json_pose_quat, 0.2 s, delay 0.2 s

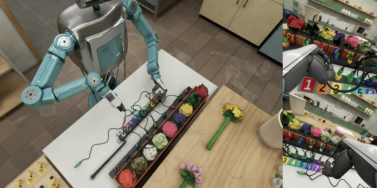R 454 -223 1044, 17 29 -94, 96 -26 10, 12, tips 18 28 106, 18 66 108, 6 44 74. L 542 5 922, 29 -81 -50, -94 -34 0, 0, tips 18 -38 105, 19 -52 108, 7 -45 63. Base. Camera 790 -507 1945, -30 40 -87, 74 67 5
{"right": {"position": [0.454, -0.223, 1.044], "rotation": [0.062, -0.777, -0.606, -0.161], "gripper": 0.012, "thumb": [0.018, 0.028, 0.106], "index": [0.018, 0.066, 0.108], "middle": [0.006, 0.044, 0.074]}, "left": {"position": [0.542, 0.005, 0.922], "rotation": [0.288, 0.710, -0.496, 0.409], "gripper": 0.000, "thumb": [0.018, -0.038, 0.105], "index": [0.019, -0.052, 0.108], "middle": [0.007, -0.045, 0.063]}, "base": [0.000, 0.000, 0.000]}

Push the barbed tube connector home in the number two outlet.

{"right": {"position": [0.455, -0.296, 1.024], "rotation": [-0.001, -0.772, -0.631, -0.078], "index": [0.018, 0.066, 0.107]}, "left": {"position": [0.542, 0.005, 0.924], "rotation": [0.288, 0.710, -0.496, 0.408], "gripper": 0.018, "thumb": [0.017, -0.022, 0.107], "index": [0.016, -0.073, 0.108], "middle": [0.007, -0.044, 0.069]}}
